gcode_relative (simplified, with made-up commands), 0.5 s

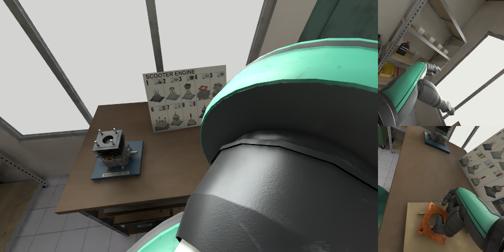R 106 -473 12, -1 16 -99, 98 22 2, 17, tips 17 24 106, 17 70 107, 6 43 75, -10 40 66, -22 39 60. L 402 388 519, 63 -77 -9, -78 -61 -14, 96, tips 15 12 123, 21 -106 124, 4 -106 125, -13 -107 122, -28 -104 102. Base. Head -54 48. Camera 46 -64 644, 39 -55 -74, -81 -58 0

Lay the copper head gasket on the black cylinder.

T1 G91 G1 X0.4 Y0.3 Z-1.0 A0.0 B0.0 C0.0 S10.3
T1 M100 (thumb) 0.0 4.9 0.3
T1 M100 (index) 0.0 -4.1 -0.1
